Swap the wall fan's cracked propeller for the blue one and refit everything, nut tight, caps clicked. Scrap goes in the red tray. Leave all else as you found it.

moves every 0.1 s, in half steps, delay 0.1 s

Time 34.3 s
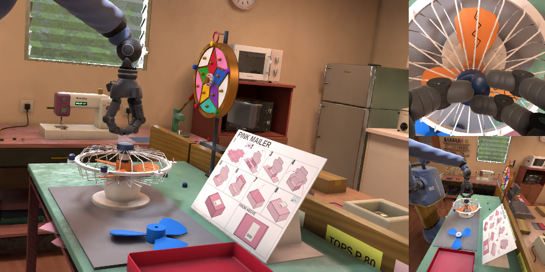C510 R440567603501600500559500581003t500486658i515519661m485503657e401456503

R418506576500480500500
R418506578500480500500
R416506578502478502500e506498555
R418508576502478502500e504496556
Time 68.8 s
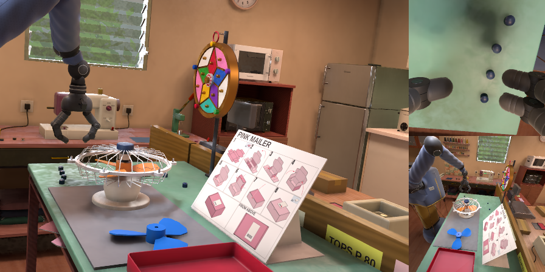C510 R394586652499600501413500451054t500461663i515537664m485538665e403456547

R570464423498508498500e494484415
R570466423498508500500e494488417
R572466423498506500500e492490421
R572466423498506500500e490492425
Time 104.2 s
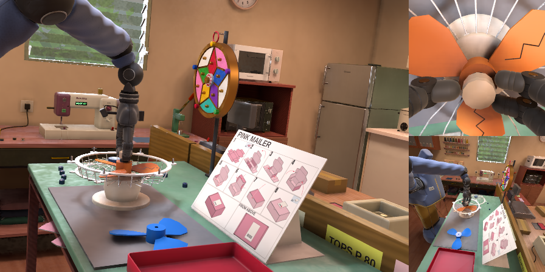C510 R447585593500600500493500600035t500471658i515528660m485528660e415478491

R496498502500596500500e510518497
R496498502500594500500
R496496502500592500500
R496498504500588500500e494488504
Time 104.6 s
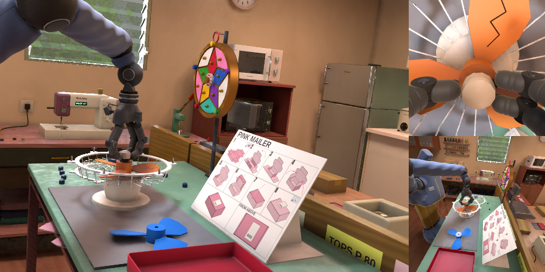C510 R447585594500600500559500581035t500471658i515528660m485528660e417482490

R496498504500582500500e471448514
R494494504500574500500t500503500i500497500m500496500e469446516
R496496502500550500500t500505500i500495500m500495500
R500498500500522500500m500495500
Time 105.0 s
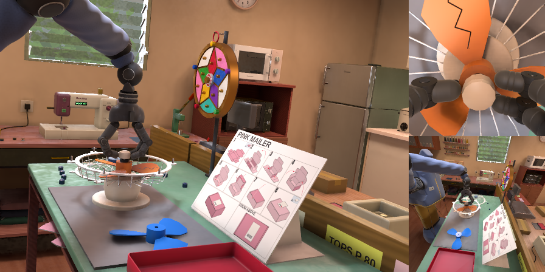C510 R446585594500600500591500541031t500473658i515526660m485526660e412473493

R500500500500484500500i500495500m500499500
R498498500500450500500t500498500i500495500m500501500e494492502
R498498500500424500500t500501499i500498499m500497499
R500498500500406500500t500505498i500496498m500494498e488484503
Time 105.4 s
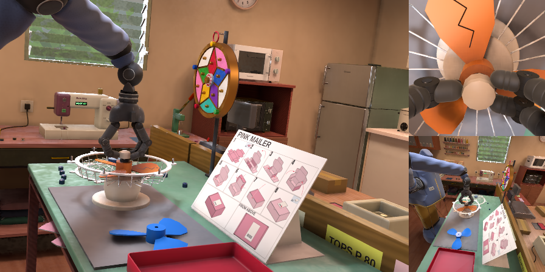C510 R446585594500600500581500559029t500473658i515523661m485525660e412472493

R500498500500400500500t500509496i500493496m500491496
R500496500500398500500m500493497e488480505
R500498500500398500500t500509496i500492497m500492497
R500496502500400500500e487480509
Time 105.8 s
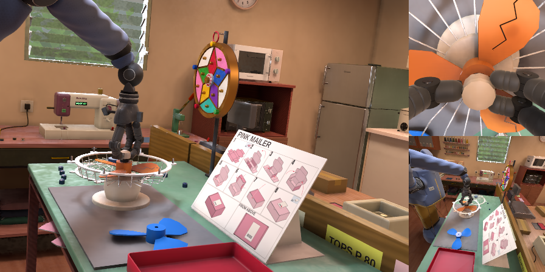C510 R447585594500600500511500599026t500474658i515523660m485523660e408467495

R500496502500400500500t500509497
R500496502500400500500e485480511
R500498502500400500500
R500496502500400500500e485478513
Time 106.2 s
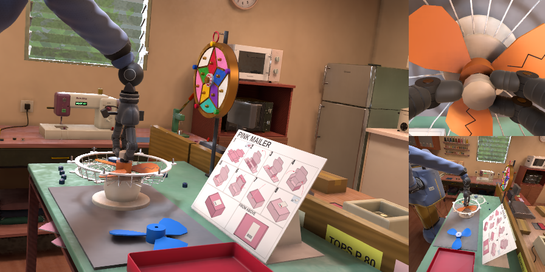C510 R447585594500600500449500586026t500475658i515523660m485523660e406463497

R500496504500400500500
R500498504500400500500e485478515
R500498504500400500500
R498498504500400500500e485478517
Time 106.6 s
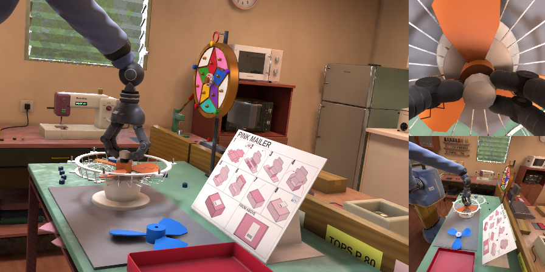C510 R447585594500600500404500530026t500475658i515523660m485523660e402458500

R498498504500400500500
R498498504500400500500e483478519
R498498504500400500500
R496498504500398500500
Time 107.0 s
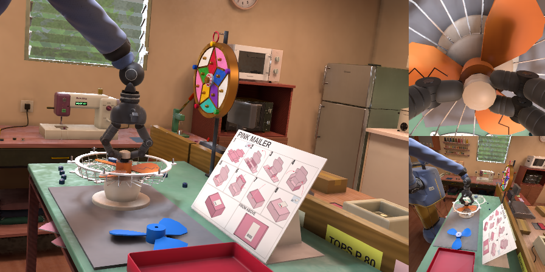C510 R447585594500600500414500449026t500475658i515523660m485523660e397452505

R496498504500400500500e483478519
R496498502500400500500
R496498502500400498500e478478522
R496498502500400500500
